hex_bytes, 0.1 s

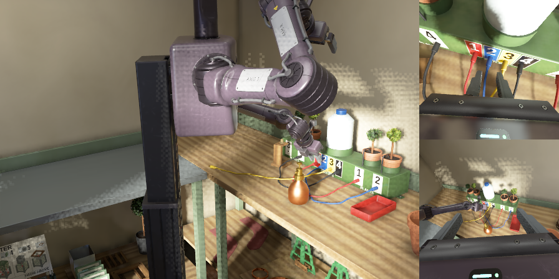R 296 136 1235, 42 50 76, 84 10 -54, 110. L 436 670 1693, 46 79 41, 66 0 -75, 28. Base. Camera 758, -1 32 95, 100 4 0

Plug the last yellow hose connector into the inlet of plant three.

8008048018008008000007B373A7A48A1807752BE1800800800
